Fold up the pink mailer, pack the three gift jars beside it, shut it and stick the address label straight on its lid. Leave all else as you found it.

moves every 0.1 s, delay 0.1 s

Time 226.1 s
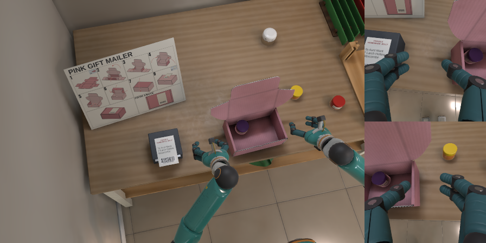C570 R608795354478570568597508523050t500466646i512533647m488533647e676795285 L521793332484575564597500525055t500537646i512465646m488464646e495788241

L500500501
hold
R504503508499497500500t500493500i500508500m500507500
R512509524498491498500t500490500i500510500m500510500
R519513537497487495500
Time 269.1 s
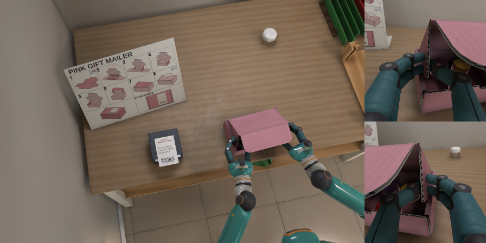C570 R596808354457517589590504542000t500492645i512508645m488509647e683811262 L549808340494516599600497506000t500508645i512493646m488492646e524819216

Lt500502500i500498500m500498500
Lt500503500i500497500m500497500
Lt500504500i500496500m500496500
Lt500512500i500487500m500487500
Lt500520501i500478500m500476500
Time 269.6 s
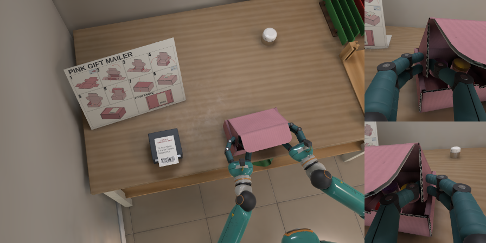C570 R596808354457517589590504542000t500492645i512508646m488509647e683811262 L550808340495517598600497506006t500512645i512489646m488489646e524819216

Lt500526501i500476501m500465499
Lt500528500i500472500m500468499
Lt500525500i500475500m500477500
Lm500488500
Lm500496501
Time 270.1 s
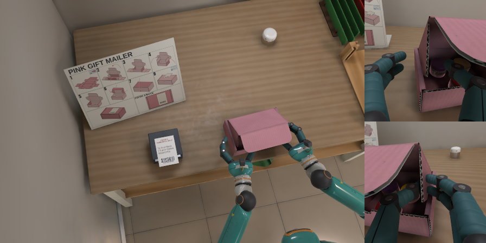C570 R596808354457517589590504542000t500492645i512508646m488509647e683811262 L550808340494517598600497506075t500545646i512456647m488451646e524819216

hold
Li500499500
hold
L499499498
L495495487e490501490
L489490475e483502481
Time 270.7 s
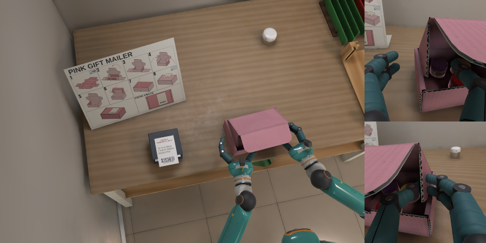C570 R596808354457517589590504542000t500492645i512508646m488508646e683811262 L550808340494517598600497506089t500554646i512447647m488447647e524819216

L478484470e475500477
L471480472499502500500e464494480
L473478483497509501500e443481494
L482478495493517502500
L490480504491521503500
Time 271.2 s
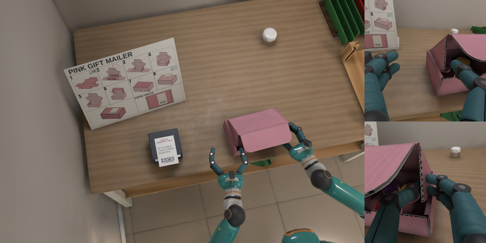C570 R596808354457517589590504543000t500492645i512508646m488508646e683811262 L538799327500519598600497501089t500554646i512447647m488447647e505816208

L495481508491523503500
L497483510490523503500
L497484510490523503500
L498485510492521502500e460428523
L498487509493518502500e471430521
